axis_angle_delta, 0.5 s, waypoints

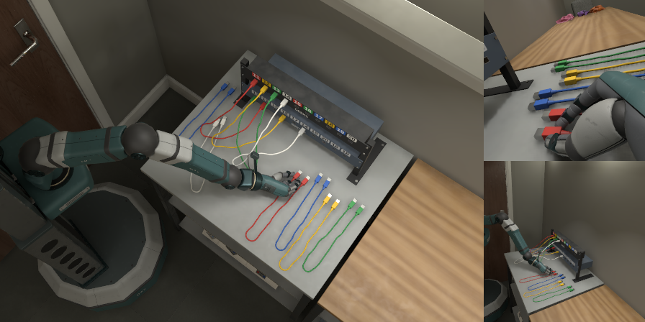R 649 -496 811, 85 -2 -53, -2 -100 1, 2, tips 17 35 124, 16 60 125, 7 44 73. Base. Camera 111 -866 2480, 25 29 -92, 75 -67 -1

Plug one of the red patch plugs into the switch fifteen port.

position: -0.1 0.0 -0.2; rotation: 0.65 0.58 0.49 0.3; gripper: 0.0; thumb: 0.0 1.9 -0.7; index: 0.3 -1.7 -0.7; middle: 0.0 0.0 -0.5
base: 0.0 0.0 0.0
